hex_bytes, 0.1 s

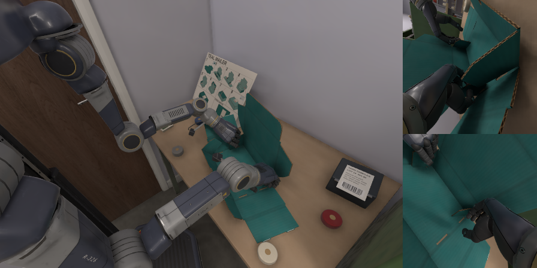R 135 593 369, 11 99 1, 76 -9 64, 27, tips 15 25 125, 21 67 125, 4 69 125, -12 69 122, -28 71 109. L 86 611 604, 54 81 21, -45 7 89, 0, tips 16 -37 106, 20 -51 106, 6 -46 62, -10 -43 56, -22 -42 51. Base. Camera 649, -8 66 74, 99 12 0

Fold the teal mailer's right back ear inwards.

85F85C813762809852B62800800800800800800800800800800800800800800800800800800800800800FFF800800800800800800800800800800800800800800800800800800
